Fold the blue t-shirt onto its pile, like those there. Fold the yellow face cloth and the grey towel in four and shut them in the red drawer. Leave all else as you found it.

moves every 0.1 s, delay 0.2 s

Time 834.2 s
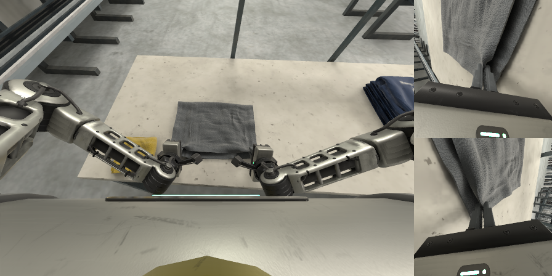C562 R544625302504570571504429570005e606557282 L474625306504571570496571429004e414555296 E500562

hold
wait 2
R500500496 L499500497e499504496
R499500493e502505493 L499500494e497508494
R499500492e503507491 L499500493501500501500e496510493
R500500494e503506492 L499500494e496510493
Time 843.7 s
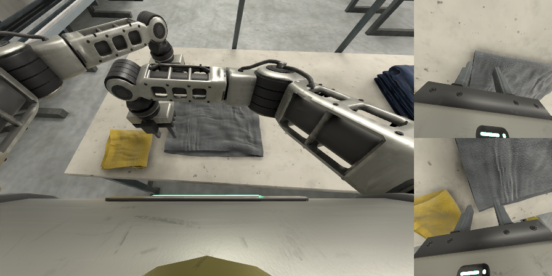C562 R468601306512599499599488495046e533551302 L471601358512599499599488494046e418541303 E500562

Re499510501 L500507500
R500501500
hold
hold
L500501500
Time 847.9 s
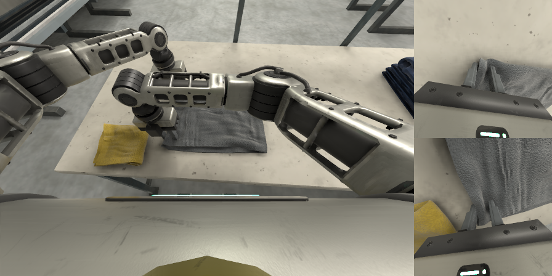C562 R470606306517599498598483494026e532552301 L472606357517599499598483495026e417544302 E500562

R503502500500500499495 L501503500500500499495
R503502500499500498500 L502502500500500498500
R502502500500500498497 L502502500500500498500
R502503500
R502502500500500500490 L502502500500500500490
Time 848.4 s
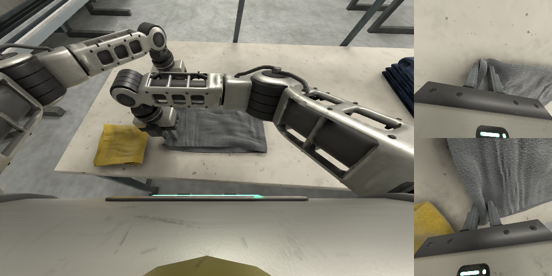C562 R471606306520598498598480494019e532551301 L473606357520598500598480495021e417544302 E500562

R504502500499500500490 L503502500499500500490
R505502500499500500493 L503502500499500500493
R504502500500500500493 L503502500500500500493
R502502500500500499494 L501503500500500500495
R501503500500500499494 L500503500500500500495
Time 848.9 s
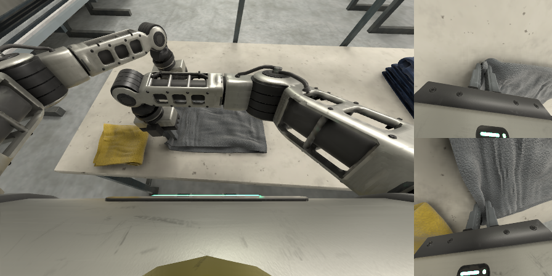C562 R472606306520598498598480494012e533551302 L474606357521598499598479495010e418544302 E500562

R500503500499500500494
hold
hold
R502498500500500501500 L501499500500501502500
R504493500501500502500e509493506 L503494500500501503500
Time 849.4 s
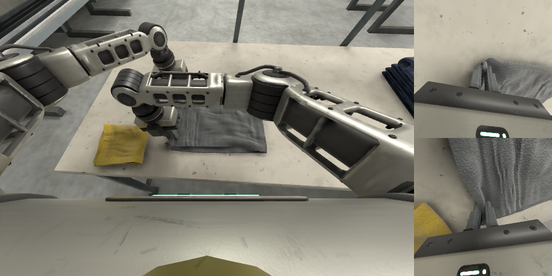C562 R472606306521598498598479494012e532551301 L474606357521598499598479495009e417544302 E500562

R505491500501500503500e511489508 L505491501500500503500
R505489500500499503500e511489507 L506490501500500503500
R506488500 L506489500
R506488500500500502500 L507488500501500502500
R507488499500500504500 L509487500500500503500
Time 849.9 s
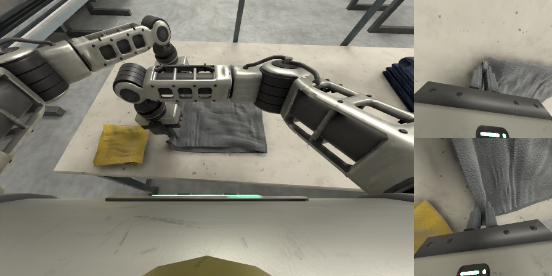C562 R474602306517599499598483495011e537547304 L476602357517599499598483494008e420542304 E500562

R508487499500500504500e516490507 L510487500500500504500
R510486499500500504500e517484508 L510486500500500505500
R511485499500500504500e520486507 L511486499501501505500
R513485499500500504500 L512485499501500504500
R513486499500500504500 L514486499500500504500
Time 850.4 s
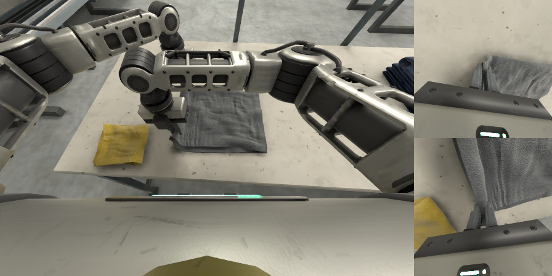C562 R479594305511599500599489495011e546542308 L481595357510599499599490494008e426537306 E500562

R514486500500500504500 L514485499500500504500
R514487499500500504500 L514486499500500505500
R514488499500500504500 L513488499500500505500
R514489499500500504500 L514489499500500504500
R514489499500500504500 L514490500501500504500
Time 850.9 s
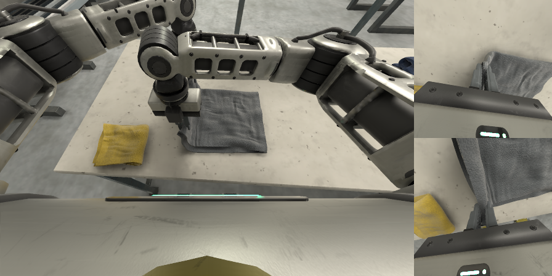C562 R486587305503600500600497495011e557540309 L489587356502600500600498494008e434533309 E500562

R514490499500500504500 L514490500501500504500
R513491499500500504500 L513491499500500504500
R514492499500500504500 L513491499500500504500
R514492499500500504500 L514491499500500505500
R514492499500500504500 L515492499501500505500
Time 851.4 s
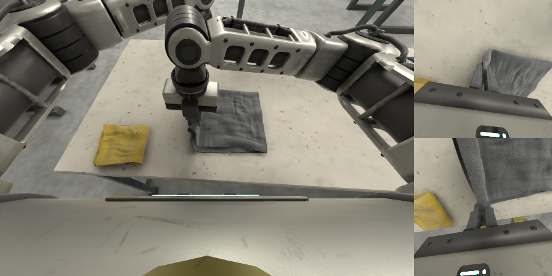C562 R493581305495600501600505495011e568539308 L496582356495600500600505494007e444529310 E500562

R514492499500500504500 L515493499501500504500
R515493500500500504500 L514493499500500504500
R515494499500500504500 L515493499500500504500
R515494499500500504500 L516493499501500504500
R515494499500500503500 L515494499501500504500
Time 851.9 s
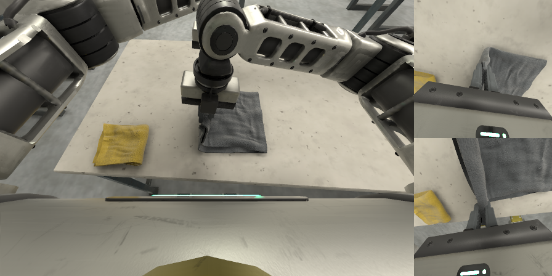C562 R501577304488599501599512495011e579539305 L504577355488599501599512494007e456526309 E500562

R514495499500500503500 L514495499500500504500
R509497500 L509497499
R504499500500500501500
hold
hold
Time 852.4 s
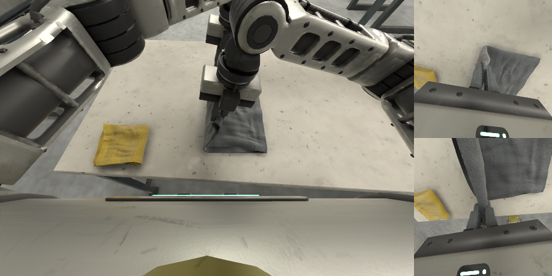C562 R507575304483598501598517495011e586539303 L510575355482598501598518494007e465524308 E500562

hold
hold
hold
hold
R499500500
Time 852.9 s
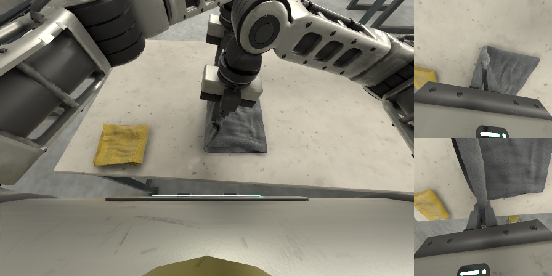C562 R508575304483598501598517495011e587539302 L510575355482598501598518494007e465524308 E500562

L499500501 B500500499
B500500498
R499500500 L499500500 B500500496
L498500500 B500500495
R498500500500499500500 L497500500500499501500 B500500494
R497500501 L495500501 B499500493
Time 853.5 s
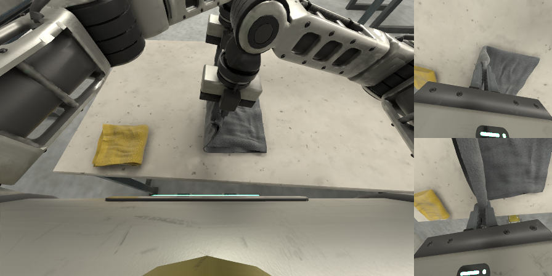C562 R507575304483598501598517495011e586539303 L510575355482598501598518494007e464524308 E500562

R497500500500499501500 L495500501500499500500 B499500491
R496500500500498501500 L493500500500498500500e492497501 B500500490
R496500500500498500500 L493500500 B500500489
R494500501500498500500 L491500501500498500500 B500500488
R494499500500498500500 L490500500500498500500 B500500487
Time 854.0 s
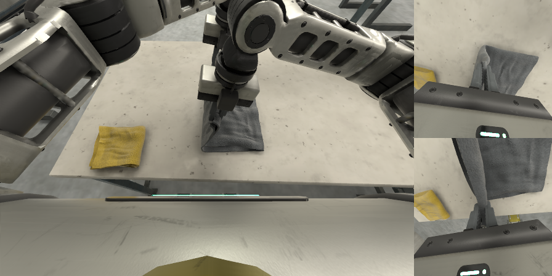C562 R505575304482598501598518498011e585540303 L507575355482598501598518497007e461523309 E500562

R493500500500498500500 L489500500500497500500 B500500486
R493500501500498500500 L488500501 B500500485
R493500501500497500500 L487500501500497501500 B500500484
R492500500500497500500 L487500500500497501500 B500500483
R491500500500497500500 L486500500500497500500 B499500482
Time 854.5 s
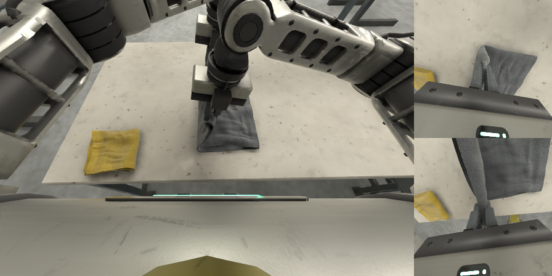C562 R502575304482598500598518501011e581539304 L501575356482598500598518500007e455524310 E500562

R490500500500497500500 L484500500500497500500 B499500481
R490500500500497500500 L484500499500496500500 B500500480
R490500500500496500500 L483500499500496501500 B500500480
R489500500500496501500 L482500500500496501500 B500500479
R488500499500496501500 L481500499500496500500 B500500478
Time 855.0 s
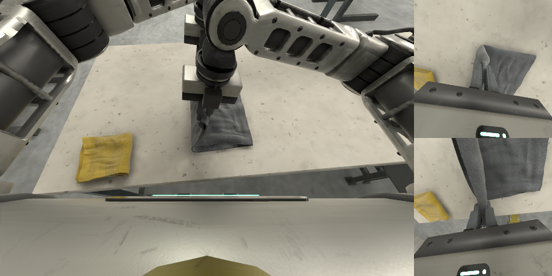C562 R497575305483598499598517507011e576539306 L493575355482598499598518507007e447525311 E500562

R488500499500496500500 L481500498500496500500 B500500477
R488500499500496500500 L480500498500496500500e481498500 B499500477
R488500498500496500500 L480499498500496500500e481498498 B499500477
R488500498500496500500 L479499497500496500500e480499498 B500500476
R487500499500495500500 L479500497499495501500e481500497 B500500475
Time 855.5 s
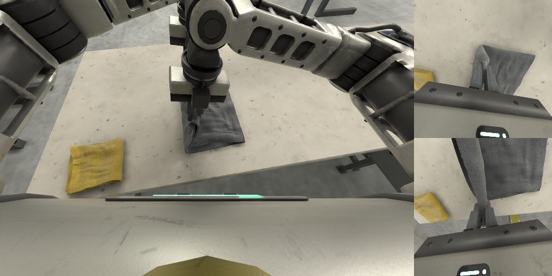C562 R491575304482598497597518515011e570539307 L483575355483598498597518514007e437525310 E500562

R487500498500495500500 L478500497499495501500e481500496 B500500475
R487500497500495500500 L478500496500495501500e480500496 B500500475
R486500497500495500500 L478500495500495500500 B500500475
R486500498500495500500 L478500496500495500500 B499500475
R486499497500495501500 L478500495500495500500 B499500475
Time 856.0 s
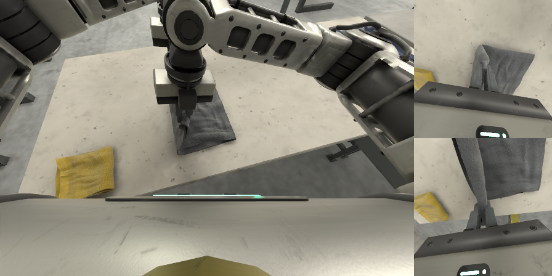C562 R484575303483598496596517524011e563539308 L471575353482598496596518523007e426525308 E500562

R487499496500495501500 L478500494500495500500 B499500475
R487500497500495500500 L478500494500495500500 B500500474
R486500496500495500500 L478500493500496501500 B500500474
R486500496500495500500 L478500493499496501500 B500500475
R487500495500495500500 L478500492499495500500 B500500475
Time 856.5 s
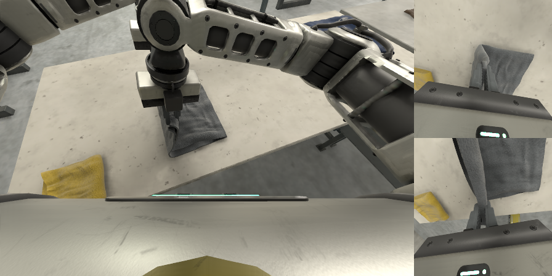C562 R476575301483598494593518532011e556538309 L460575350483598495593517532007e415526304 E500562

R487500495500495500500 L478500492500495500500 B500500475
R487500495500496500500 L479500492500495500500 B499500476
R487500495500496500500 L479500491500495500500 B499500477
R487500494500495500500 L479500491500495500500e482496489 B500500477
R487500495500495500500e488496499 L480500491500495501500e485496488 B500500477
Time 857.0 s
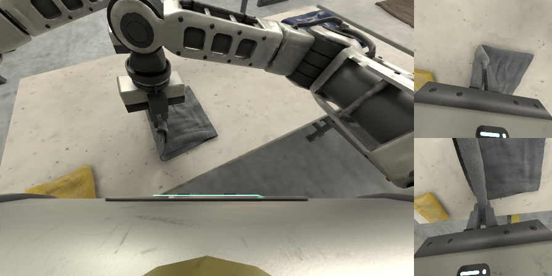C562 R469575299484598493590517540011e548537308 L448575345484598493590518540007e405526299 E500562

R488500495500495501500 L481500492499496501500 B500500477
R489500494500496501500 L482499491499496500500 B500500478
R489500494500496500500 L482500490500495500500 B500500479
R489500495500496500500 L482500490500495500500 B499500480
R490500494500496500500 L482500491500496500500 B499500480
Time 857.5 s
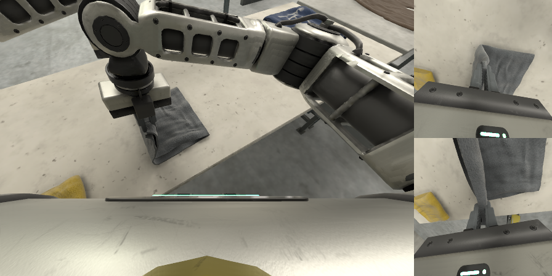C562 R463575296484598492586518548011e541536308 L438575340485598491586518548007e397526293 E500562

R490500494500496500500 L484500491500496501500 B500500481
R490500495500496500500 L485500491500496501500 B500500482
R491500495500496500500 L485500491499497500500 B500500483
R492500494500496500500 L485500491499497500500 B500500484
R492500494500497500500 L487500491500497500500 B500500485
